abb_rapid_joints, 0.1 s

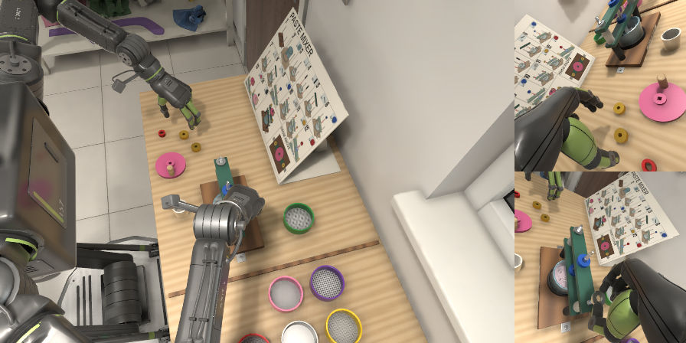R joints 83 51 -81 121 77 -59 18, 425 -94 168, 0 0 -100, 59 81 0, 9, tips 18 29 107, 18 62 108, 6 45 65, -10 42 58, -22 41 52. L joints 65 94 -86 132 78 -34 -1, 342 290 85, 2 -2 -100, -76 64 -3, 76, tips 15 -3 124, 24 -93 125, 6 -95 125, -10 -40 66, -22 -39 59. Torso joints 385. Base. Camera 366 -435 916, 15 51 -85, 97 -26 2
T_ROB_R: MoveAbsJ [82.7,51.1,-81.2,120.7,77.1,-59.4,17.7], vmax, fine, tool0;
T_ROB_R: g_MoveTo 9.4;
T_ROB_R: Set_thumb [17.5,29.2,106.8];
T_ROB_R: Set_index [17.9,62.5,108.3];
T_ROB_R: Set_middle [6.4,44.7,64.6];
T_ROB_R: Set_ring [-9.8,41.9,57.6];
T_ROB_R: Set_little [-21.8,41.0,52.1];
T_ROB_L: MoveAbsJ [65.0,93.9,-86.0,131.7,77.5,-34.5,-0.7], vmax, fine, tool0;
T_ROB_L: g_MoveTo 75.7;
T_ROB_L: Set_thumb [15.4,-3.2,124.3];
T_ROB_L: Set_index [23.8,-92.9,125.5];
T_ROB_L: Set_middle [6.5,-94.7,125.2];
T_ROB_L: Set_ring [-9.7,-40.0,66.0];
T_ROB_L: Set_little [-21.5,-39.1,59.3];
Set_torso [385.3];
Set_base [0.0,0.0,0.0];

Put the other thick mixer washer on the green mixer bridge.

T_ROB_R: MoveAbsJ [83.4,49.7,-81.5,119.1,79.1,-61.5,17.0], vmax, fine, tool0;
T_ROB_R: g_MoveTo 0.0;
T_ROB_R: Set_thumb [17.2,31.6,105.0];
T_ROB_R: Set_index [18.7,57.7,106.0];
T_ROB_R: Set_ring [-9.9,41.3,57.8];
T_ROB_R: Set_little [-21.5,41.0,52.0];
T_ROB_L: MoveAbsJ [62.2,92.2,-88.2,130.1,72.6,-30.7,1.2], vmax, fine, tool0;
T_ROB_L: g_MoveTo 52.8;
T_ROB_L: Set_thumb [15.4,-17.2,124.3];
T_ROB_L: Set_index [23.8,-80.9,125.5];
T_ROB_L: Set_middle [6.5,-82.8,125.2];
T_ROB_L: Set_ring [-9.8,-40.0,66.1];
T_ROB_L: Set_little [-21.5,-39.2,59.3];
